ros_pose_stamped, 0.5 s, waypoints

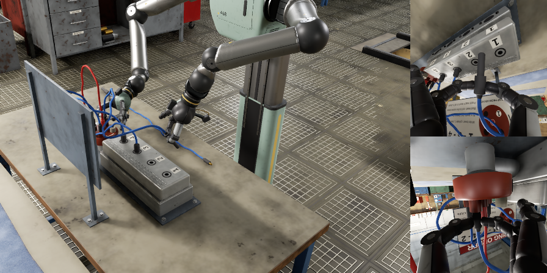R 633 -175 990, 89 40 -22, -41 91 1, 10, tips 0 -17 129, 23 78 146, 0 11 132, -23 78 145. L 609 202 1086, 37 -25 -89, 55 84 -1, 13, tips 0 19 128, 23 -102 129, 0 -13 131, -23 -103 129. Base. Camera 1306 1122 1838, -58 -61 -54, -75 66 5
right_pose: {position: {x: 0.6330, y: -0.1747, z: 0.9901}, orientation: {x: -0.160, y: 0.766, z: 0.132, w: 0.609}}
right_gripper: {position: 0.0099}
right_thumb: {thumb_x: 0.0000, thumb_y: -0.0168, thumb_z: 0.1288}
right_index: {index_x: 0.0230, index_y: 0.0779, index_z: 0.1456}
right_middle: {middle_x: 0.0000, middle_y: 0.0108, middle_z: 0.1316}
right_ring: {ring_x: -0.0230, ring_y: 0.0777, ring_z: 0.1453}
left_pose: {position: {x: 0.6093, y: 0.2021, z: 1.0855}, orientation: {x: 0.277, y: 0.933, z: -0.070, w: 0.220}}
left_gripper: {position: 0.0135}
left_thumb: {thumb_x: 0.0000, thumb_y: 0.0187, thumb_z: 0.1280}
left_index: {index_x: 0.0230, index_y: -0.1024, index_z: 0.1294}
left_middle: {middle_x: 0.0000, middle_y: -0.0125, middle_z: 0.1308}
left_ring: {ring_x: -0.0230, ring_y: -0.1031, ring_z: 0.1286}
base: {forward: 0.0000, left: 0.0000, turn_left: 0.000}

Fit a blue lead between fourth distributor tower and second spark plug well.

right_pose: {position: {x: 0.6010, y: -0.1887, z: 1.0085}, orientation: {x: -0.160, y: 0.767, z: 0.132, w: 0.607}}
right_gripper: {position: 0.0223}
right_thumb: {thumb_x: 0.0000, thumb_y: -0.0230, thumb_z: 0.1282}
right_index: {index_x: 0.0230, index_y: 0.0899, index_z: 0.1386}
right_middle: {middle_x: 0.0000, middle_y: 0.0190, middle_z: 0.1309}
right_ring: {ring_x: -0.0230, ring_y: 0.0897, ring_z: 0.1393}
left_pose: {position: {x: 0.6311, y: 0.1762, z: 1.0671}, orientation: {x: 0.357, y: 0.876, z: -0.121, w: 0.301}}
left_gripper: {position: 0.0000}
left_thumb: {thumb_x: 0.0000, thumb_y: 0.0097, thumb_z: 0.1240}
left_index: {index_x: 0.0230, index_y: -0.1027, index_z: 0.1291}
left_middle: {middle_x: 0.0000, middle_y: 0.0025, middle_z: 0.1218}
left_ring: {ring_x: -0.0230, ring_y: -0.1034, ring_z: 0.1283}
base: {forward: 0.0001, left: -0.0001, turn_left: 0.000}
